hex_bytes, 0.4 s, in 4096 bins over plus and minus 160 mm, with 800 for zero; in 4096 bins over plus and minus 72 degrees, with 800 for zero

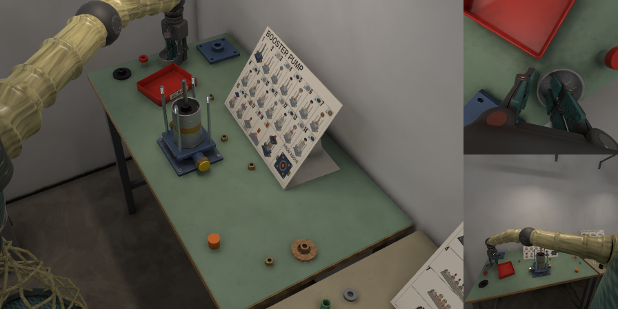R -197 1078 1564, 0 100 -1, -85 0 52, 30. Base. Camera 1112, 0 71 70, 100 0 0

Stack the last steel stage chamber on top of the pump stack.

7FD7FB805800800800FED800800800
